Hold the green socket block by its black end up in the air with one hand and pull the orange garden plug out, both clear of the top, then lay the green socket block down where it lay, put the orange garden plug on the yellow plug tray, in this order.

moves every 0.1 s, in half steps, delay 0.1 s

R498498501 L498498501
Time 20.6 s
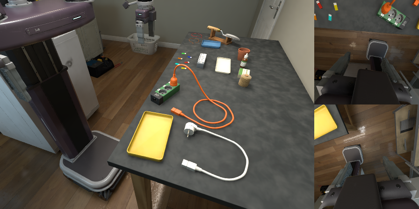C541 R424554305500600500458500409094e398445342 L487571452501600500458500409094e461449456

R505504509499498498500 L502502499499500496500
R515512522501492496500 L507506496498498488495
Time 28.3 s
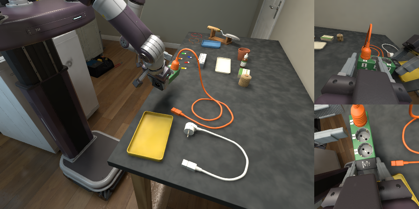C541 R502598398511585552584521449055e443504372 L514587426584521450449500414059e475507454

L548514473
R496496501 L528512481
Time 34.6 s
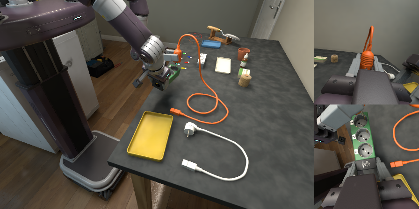C541 R502599398512585552583520448055e443504372 L525577420584484449448500415036e475518450

R485562505488518481500 L492504502515494527500
R484570503488518481500 L493506504516492531500
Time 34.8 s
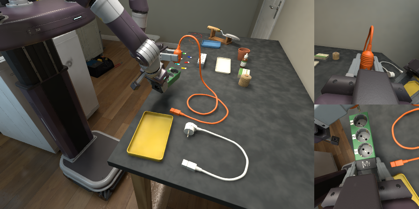C541 R501603399518586548581514444055e441505374 L525577420586491450450499414036e475514449

R484566501489514485500 L493508504516492531500
R489552499493508490500 L492506502516492531500
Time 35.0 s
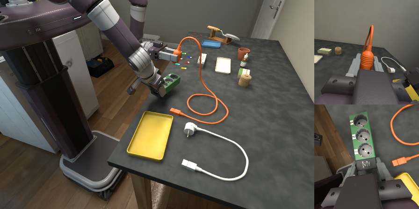C541 R500611399527586543578506438055e438509376 L524578421588504452452499412036e475507448

R496534499494504495521 L492506502516490531500
R497518499 L492506502516490533500
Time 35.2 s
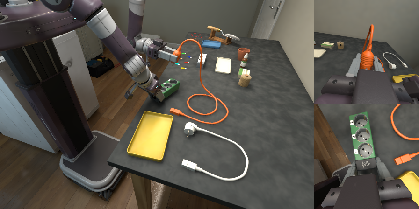C541 R499617399532587539576501435055e436514377 L524579421588517455455498411036e475501446

R496504499500500500500 L491506505516492533500
L489506505516492533500
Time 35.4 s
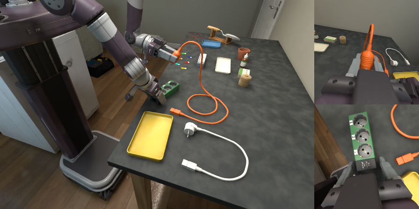C541 R499620399532587537576500435076e436516378 L523580422587529460458498409036e474494444

L489506505514494531500
L489504504514494533500
